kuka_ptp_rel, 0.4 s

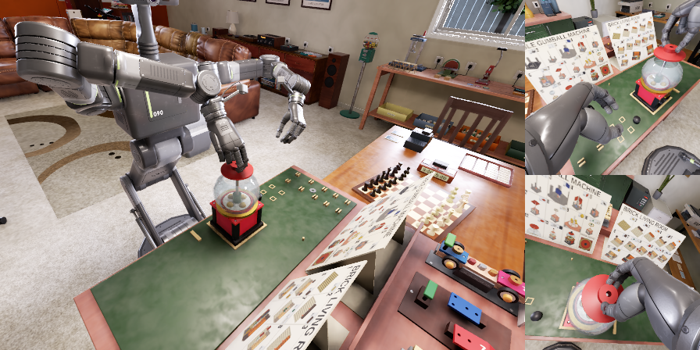R joints 125 20 -113 107 -99 68 -72, 475 -11 278, 0 19 -98, 97 -26 -5, 31, tips 15 20 124, 24 66 125, 6 66 125, -10 43 56, -22 42 51. L joints 109 83 -106 112 119 -48 10, 412 272 242, -18 -52 -84, -94 34 0, 27, tips 15 -26 125, 23 -68 125, 6 -68 125, -10 -40 66, -21 -39 59. Torso joints 308. Base. Camera 918 -409 680, -53 61 -59, 72 69 7

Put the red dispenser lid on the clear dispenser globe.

R: PTP_REL {A1 -0.93, A2 -0.15, A3 -0.61, A4 0.40, A5 -1.38, A6 -0.49, A7 1.07}
R: GRIP(16.3)
L: GRIP(26.8)
